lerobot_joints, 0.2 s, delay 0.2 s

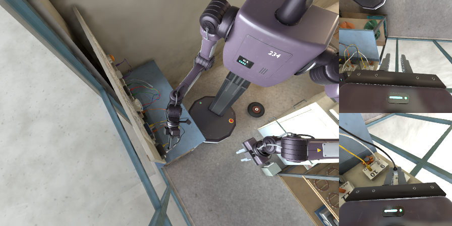R joints -7 0 3 101 -29 -41 66, 556 -131 210, 72 34 -61, 31 63 71, 11. L joints 63 66 -77 127 -70 -24 115, 407 198 284, 26 -14 -96, 48 88 0, 30. Torso joints 935. Base. Camera 632 -44 1125, -24 -21 -95, -56 83 -4
{"right_j1.pos": -7.4, "right_j2.pos": -0.4, "right_j3.pos": 2.5, "right_j4.pos": 101.2, "right_j5.pos": -29.4, "right_j6.pos": -40.6, "right_j7.pos": 66.2, "right_grip.pos": 10, "left_j1.pos": 62.7, "left_j2.pos": 66.0, "left_j3.pos": -77.1, "left_j4.pos": 126.7, "left_j5.pos": -70.4, "left_j6.pos": -24.0, "left_j7.pos": 114.7, "left_grip.pos": 27, "t1.pos": 935.2, "forward.pos": 0.0, "left.pos": 0.0, "turn_left.pos": 0.0}

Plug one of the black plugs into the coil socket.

{"right_j1.pos": -7.4, "right_j2.pos": -0.4, "right_j3.pos": 2.6, "right_j4.pos": 101.2, "right_j5.pos": -29.4, "right_j6.pos": -40.6, "right_j7.pos": 66.2, "right_grip.pos": 0, "left_j1.pos": 62.7, "left_j2.pos": 66.0, "left_j3.pos": -77.1, "left_j4.pos": 126.6, "left_j5.pos": -70.4, "left_j6.pos": -24.0, "left_j7.pos": 114.7, "left_grip.pos": 27, "t1.pos": 935.2, "forward.pos": 0.1, "left.pos": 0.0, "turn_left.pos": 0.0}
